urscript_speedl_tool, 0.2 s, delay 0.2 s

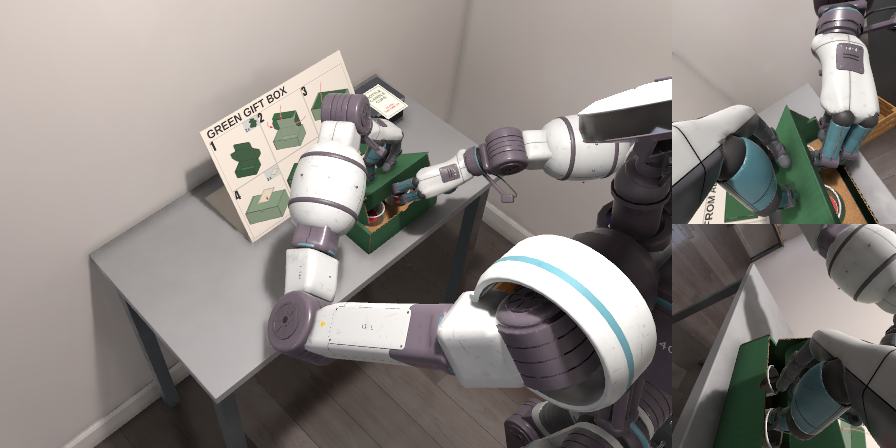R 183 1315 1117, -41 81 42, -87 -21 -45, 26, tips 22 35 154, 30 81 155, 6 82 155. L 102 1263 1144, -7 100 -5, -68 -8 -73, 26, tips 21 -35 154, 29 -80 154, 6 -81 154. Camera 2224, 0 79 61, 100 0 0

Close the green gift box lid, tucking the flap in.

speedl(in_tool([0.022, -0.008, 0.009, 0.00, 0.00, 0.00]), a=5) # right
rq_move(197) # right
set_thumb([0.000, 0.000, 0.000]) # right
set_index([0.000, 0.000, 0.000]) # right
set_middle([0.000, 0.000, 0.000]) # right
speedl(in_tool([0.005, -0.003, 0.029, 0.00, 0.00, 0.00]), a=5) # left
rq_move(199) # left
set_thumb([0.000, 0.000, 0.000]) # left
set_index([0.000, 0.000, 0.000]) # left
set_middle([0.000, 0.000, 0.000]) # left
